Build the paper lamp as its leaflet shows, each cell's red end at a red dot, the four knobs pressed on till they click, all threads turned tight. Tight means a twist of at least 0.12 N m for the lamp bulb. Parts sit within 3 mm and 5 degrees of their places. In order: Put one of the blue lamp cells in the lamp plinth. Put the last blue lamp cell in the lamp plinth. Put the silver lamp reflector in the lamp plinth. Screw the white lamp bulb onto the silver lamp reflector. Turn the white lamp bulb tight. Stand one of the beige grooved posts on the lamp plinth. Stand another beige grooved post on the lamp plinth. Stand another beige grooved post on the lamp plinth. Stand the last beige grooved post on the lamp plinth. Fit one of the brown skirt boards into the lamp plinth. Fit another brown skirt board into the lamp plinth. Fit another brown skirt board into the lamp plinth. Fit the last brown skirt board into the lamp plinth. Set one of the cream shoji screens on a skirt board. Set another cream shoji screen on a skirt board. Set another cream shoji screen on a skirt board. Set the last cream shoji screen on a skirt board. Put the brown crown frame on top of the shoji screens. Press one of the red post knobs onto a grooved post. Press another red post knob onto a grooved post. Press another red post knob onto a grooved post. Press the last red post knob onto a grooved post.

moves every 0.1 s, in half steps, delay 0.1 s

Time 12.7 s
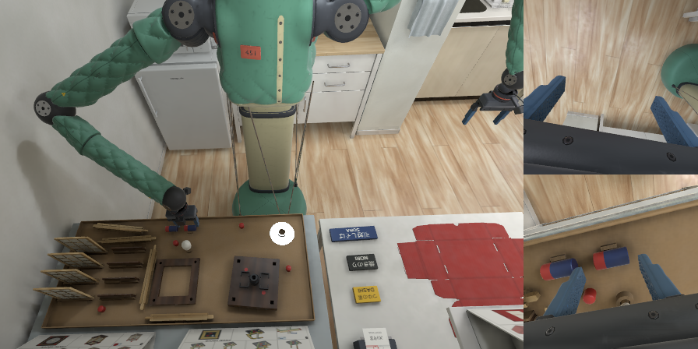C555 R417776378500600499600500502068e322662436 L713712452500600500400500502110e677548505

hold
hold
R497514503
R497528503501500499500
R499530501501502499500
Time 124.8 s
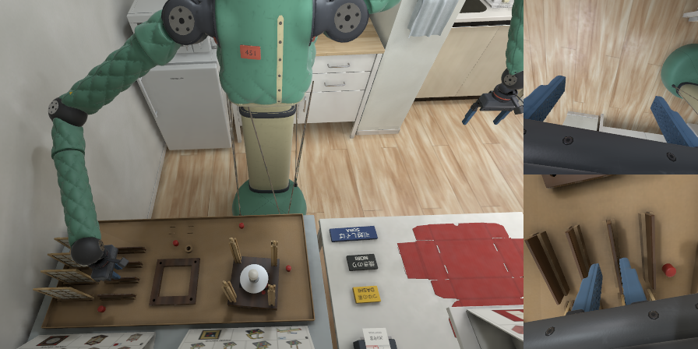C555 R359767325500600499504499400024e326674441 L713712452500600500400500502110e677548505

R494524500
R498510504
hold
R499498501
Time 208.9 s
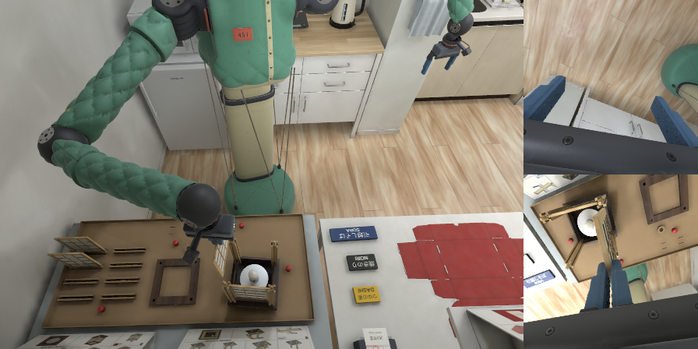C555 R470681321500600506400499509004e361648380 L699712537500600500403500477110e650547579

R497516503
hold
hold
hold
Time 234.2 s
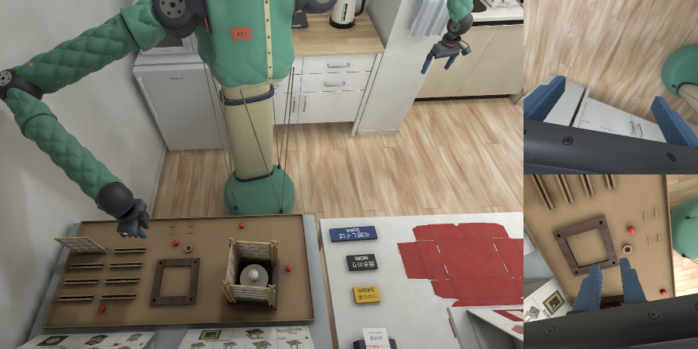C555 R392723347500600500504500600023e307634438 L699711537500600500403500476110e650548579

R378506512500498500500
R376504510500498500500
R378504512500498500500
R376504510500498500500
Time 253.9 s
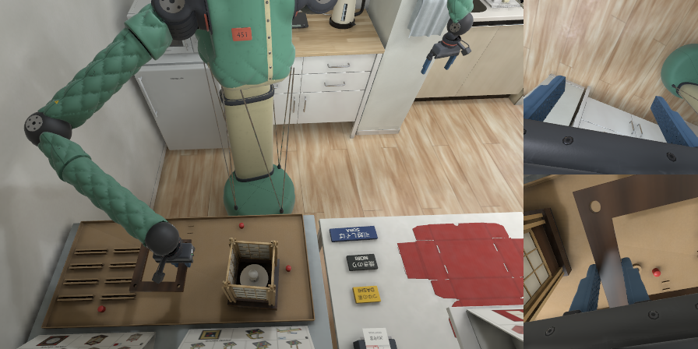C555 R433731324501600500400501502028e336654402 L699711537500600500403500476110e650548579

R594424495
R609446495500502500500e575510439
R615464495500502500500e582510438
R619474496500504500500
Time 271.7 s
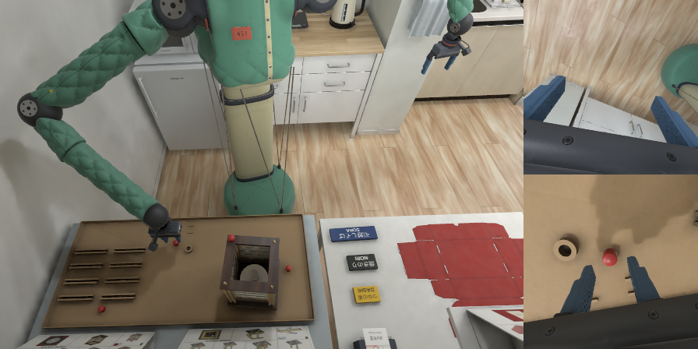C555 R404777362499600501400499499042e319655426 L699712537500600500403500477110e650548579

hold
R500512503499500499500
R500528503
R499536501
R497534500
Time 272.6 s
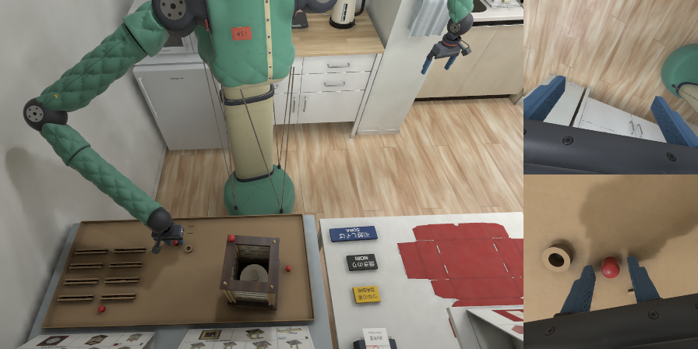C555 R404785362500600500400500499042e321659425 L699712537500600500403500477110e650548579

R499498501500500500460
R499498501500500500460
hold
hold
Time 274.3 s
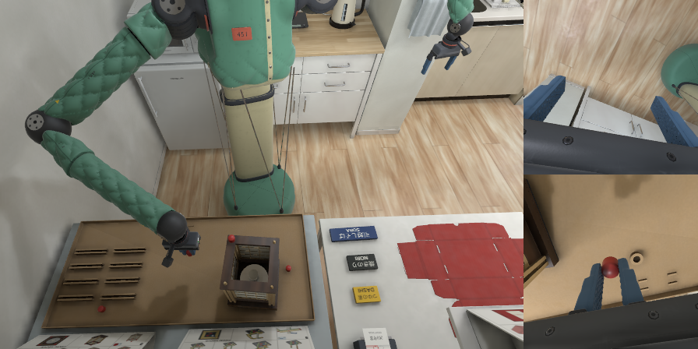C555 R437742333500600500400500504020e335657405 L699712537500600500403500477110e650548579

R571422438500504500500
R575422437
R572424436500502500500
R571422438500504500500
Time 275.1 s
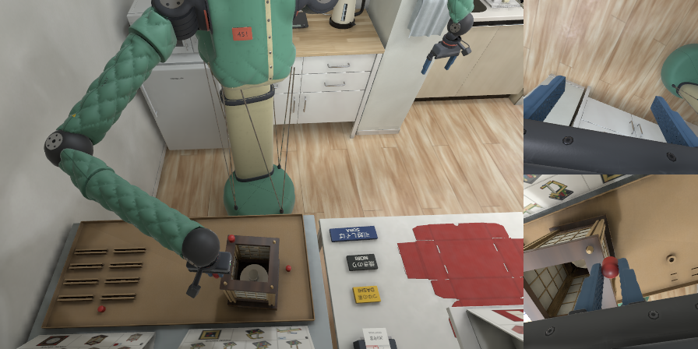C555 R465715308500600500400500508020e362654382 L699712537500600500403500477110e650547579

R519502482499502501500
R503518494
R499516501
R497506503
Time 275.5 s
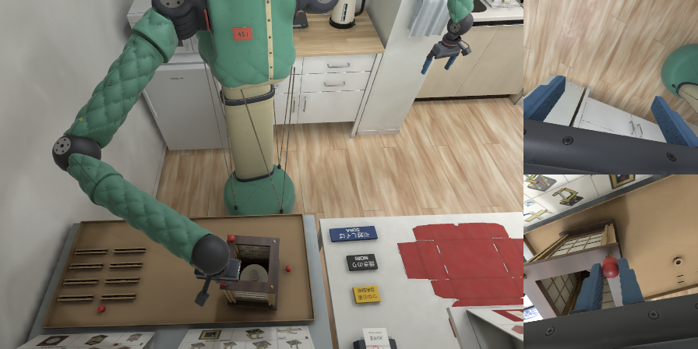C555 R468717305499600500400499509020e366655380 L699711537500600500403500476110e650547579

hold
hold
hold
hold
hold
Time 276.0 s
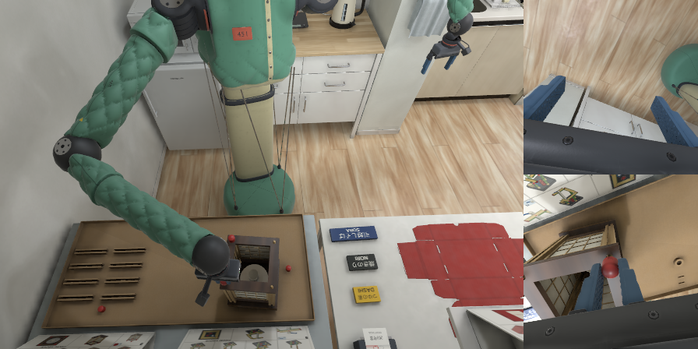C555 R468717305499600500400499509020e366655380 L699712537500600500403500476110e650547579

R496496501
hold
hold
R497498503
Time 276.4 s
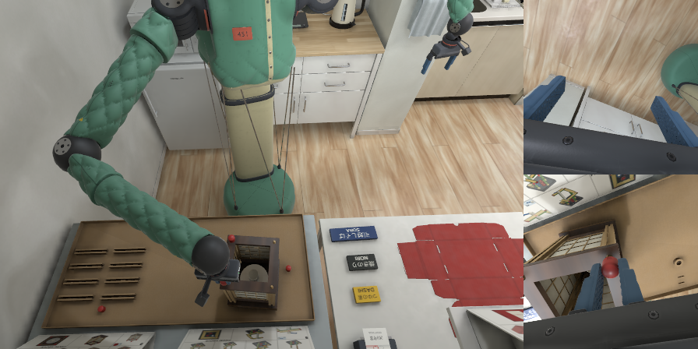C555 R468717305499600500400499509020e366655380 L699712537500600500403500477110e650547579

hold
R497500503
R500504503501500499500
R500506503
R499506501
R497506500
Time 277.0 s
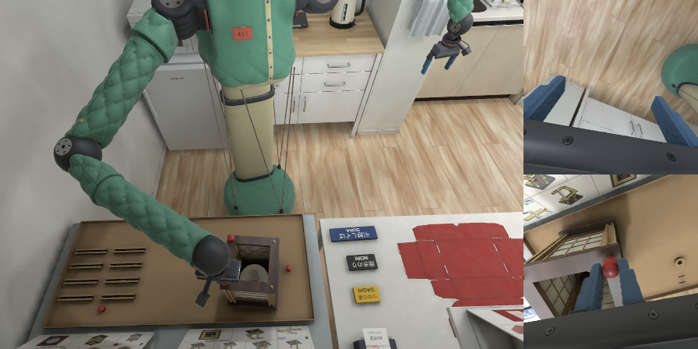C555 R468718305500600501400500509020e366656380 L699712537500600500403500476110e650547579

R499506501
R497506503
R497506503
R496508501
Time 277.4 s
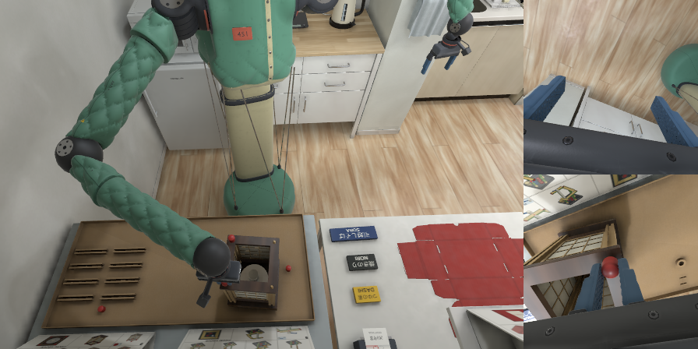C555 R468720305500600501400500509020e366657380 L699712537500600500403500477110e650547579

R497508503
R497504503
R497498503
hold
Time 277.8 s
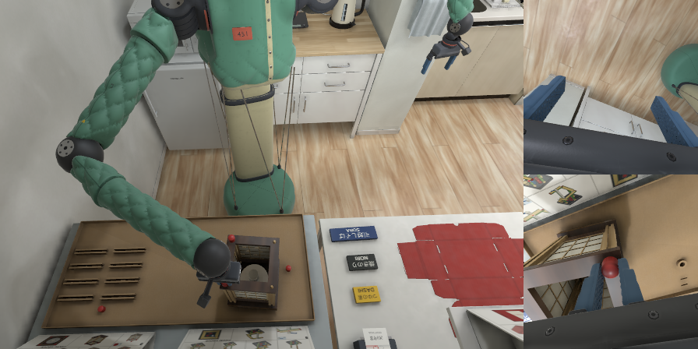C555 R468721305500600501400500509020e366657381 L699712537500600500403500476110e650547579

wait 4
R499502501
R499506501
R497510503
R497514503
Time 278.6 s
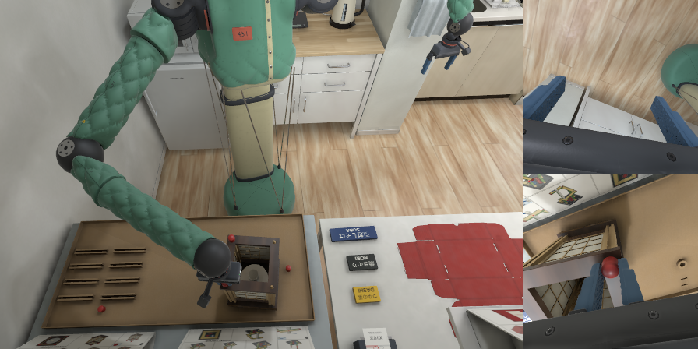C555 R468722305500600500400500509020e367657380 L699712537500600500403500476110e650547579

hold
hold
R497498500500500500500
hold
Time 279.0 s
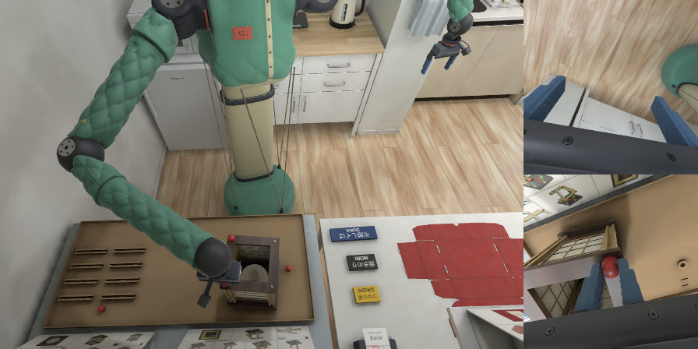C555 R468722305500600500400500509020e367658380 L699712537500600500403500476110e650547579

hold
hold
hold
R497496503
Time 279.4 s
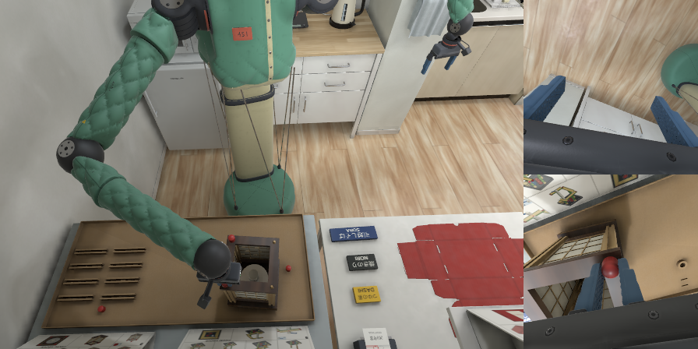C555 R468722305500600500400500509020e367657380 L699712537500600500403500477110e650547579

hold
hold
hold
R499496501500500500514
L497496503
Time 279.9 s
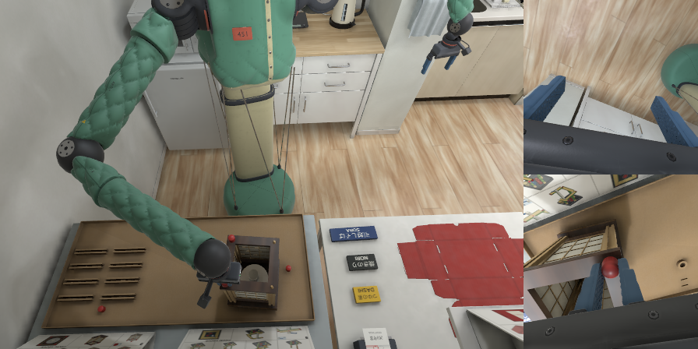C555 R468722305500600500400500509020e367657380 L699712537500600500403500476110e650547579

hold
hold
R497496503
R497484503
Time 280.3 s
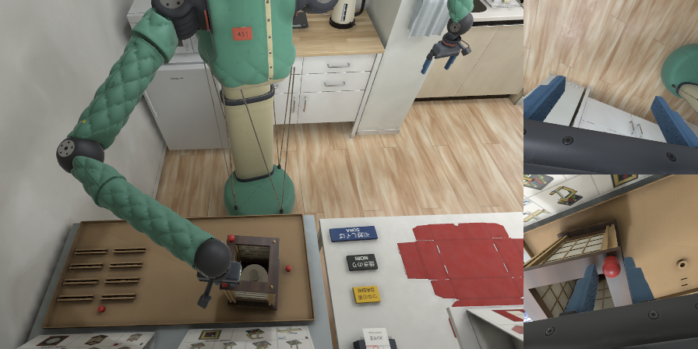C555 R469721305500600500400500509034e367657380 L699711537500600500403500476110e650547579

R497470503500500500508
R500460506500502500500
R508456509499506501500
R532456520495514507500
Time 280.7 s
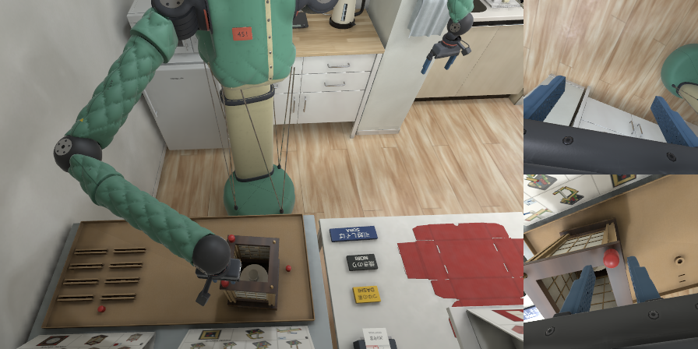C555 R470714306499600500401499511042e366655380 L699711537500600500403500476110e650547579

R558462536494520511500
R580468549494526514500
R594472555494528514500
R601474559491528514500
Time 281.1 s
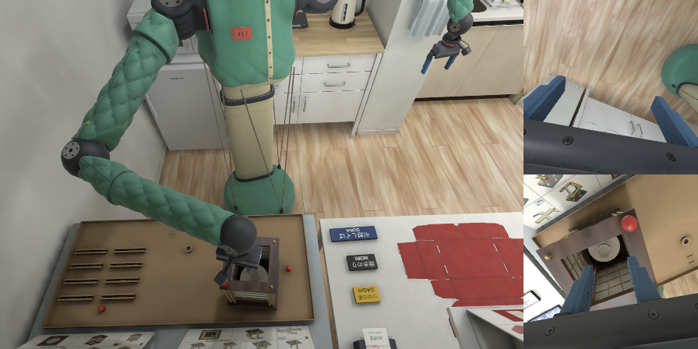C555 R486707315489599496405491529042e379655374 L699712537500600500403500476110e650547579

R598478559490526512500e598506467
R599486561490528512500e606494465
R595494556488530514500e608458458
R580516549485530514500e602454463
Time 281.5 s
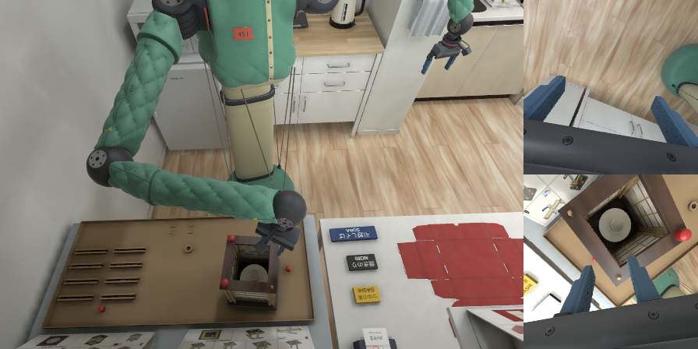C555 R509705327478597491415485550042e398652366 L699711537500600500403500476110e650547579

R565538541485530514500e596470474
R545570532487530512500e587492485
R528588518484530512500e575520496
R512608510483528511500e563548507
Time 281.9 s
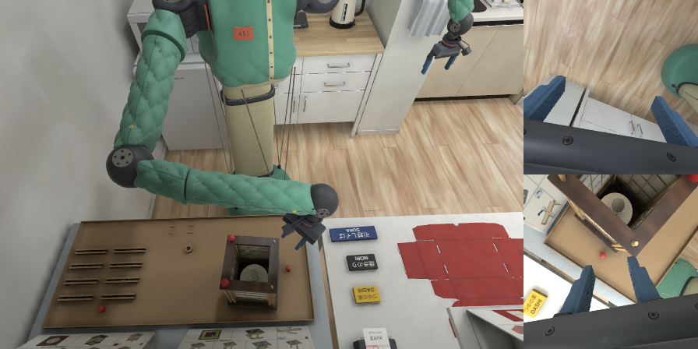C555 R520719333465593487430484570042e415649362 L699712537500600500403500476110e650547579

R501614504484526509500e555560515
R493614501483524508500e552562518
R493620501481524509500e554564521
R493622501481524509500e560566524
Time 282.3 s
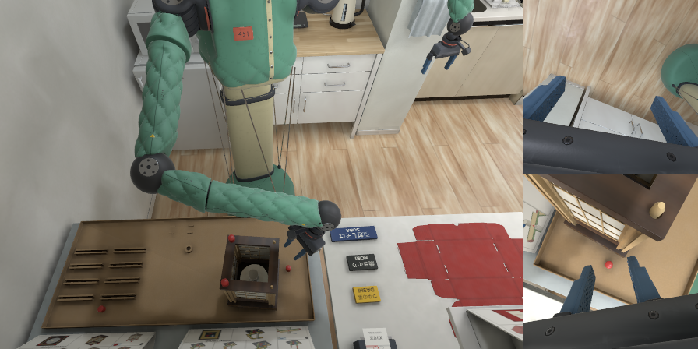C555 R520748333454587483448490585042e424662366 L699711537500600500403500476110e650547579

R497616500480522508500
R497608500480520508500
R496598501483518508500
R496574501487512504500
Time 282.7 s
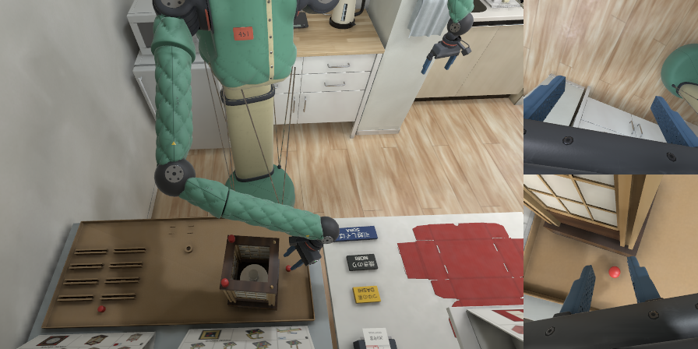C555 R519769333446582479461498592042e434675372 L699712537500600500403500476110e650547579

R496552501493506501500
R494524500
hold
hold
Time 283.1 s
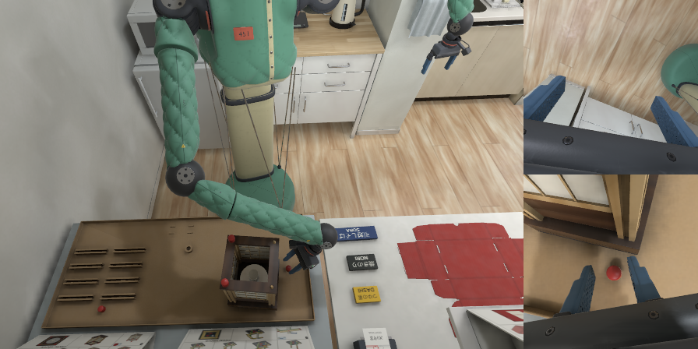C555 R519777333445581478464500593042e437679374 L699711537500600500403500477110e650546579

R500496503
hold
hold
hold
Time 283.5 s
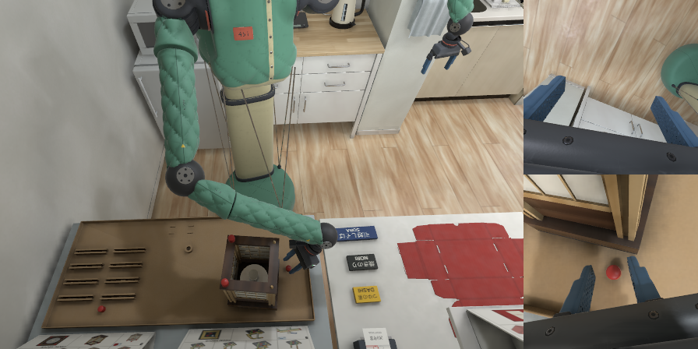C555 R519777333445581478464500593042e437679374 L699712537500600500403500476110e650546579

R499498501
hold
R499496501
R499496501
hold
R499504501
R499520501500502500500
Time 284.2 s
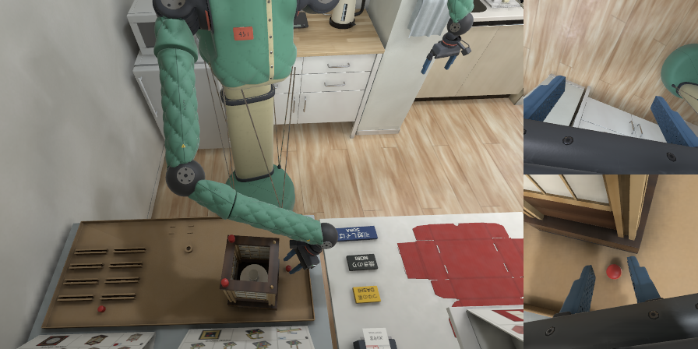C555 R520777333445581478464500593042e438680374 L699711537500600500403500476110e650546579

R497532503e529514511
R496534501
R497524500
hold
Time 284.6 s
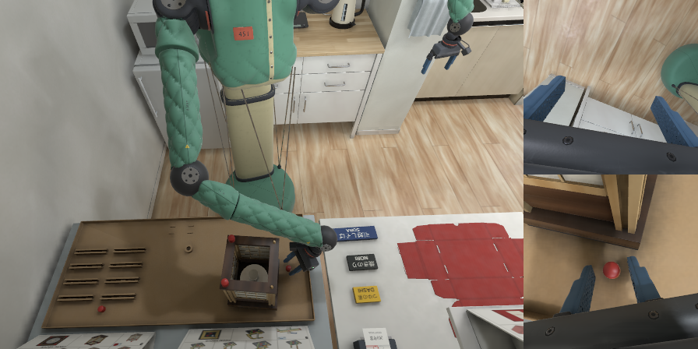C555 R519784333445581479464500593042e440682376 L699711537500600500403500476110e650546579

hold
R497496500499500499460
R499498501500500500460
R499498501500500500460
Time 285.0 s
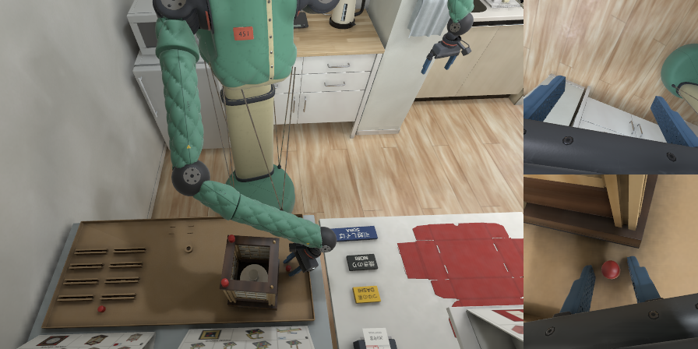C555 R519784333445581479464500593042e440683376 L699711537500600500403500477110e650546579

R499498501500500500464
hold
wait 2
R497496503
hold
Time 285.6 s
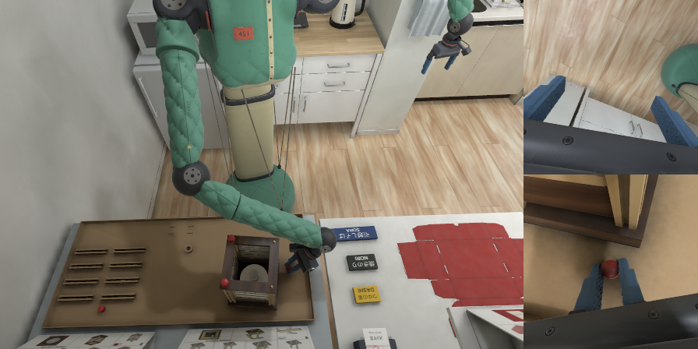C555 R520785333445581479464500593021e441683376 L699711537500600500403500476110e650546579

hold
hold
hold
R499472501501496499500
R500444500503490497500
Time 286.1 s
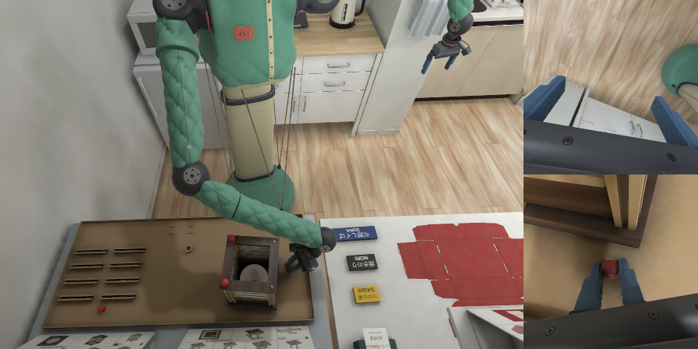C555 R520783333445581479463500593021e439682376 L699712537500600500403500477110e650546579

R500414497505474493500
R500394497507460490500e452434463
R501380499509454492500e448422461
R503374497509450492500e449418465
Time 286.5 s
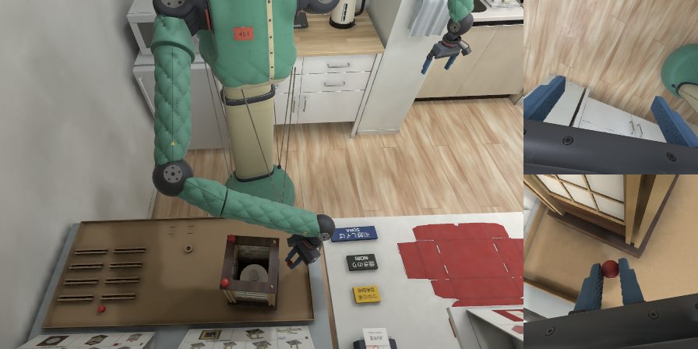C555 R520761333457585469440499580021e427668368 L699711537500600500403500476110e649546579

R502374496507446493500e447418470
R499372490505444493500e446414474
R490378477502442496500e440414479
R480382461499440496500e433412486
